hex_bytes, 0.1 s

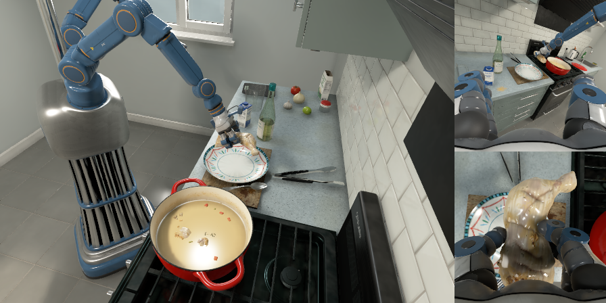R 59 600 871, 55 82 -14, -24 0 -97, 47, tips 0 -42 115, 15 19 118, -16 36 117. L -260 445 1434, 65 7 -76, -70 -33 -63, 115, tips 0 72 116, 15 -71 117, -15 -71 117. Camera 1720, 3 61 79, 100 -5 0

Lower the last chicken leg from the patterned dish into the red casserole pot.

8459127E97C082383CB89800800800800800800800800800800800800800800800000800800800800800800800800800
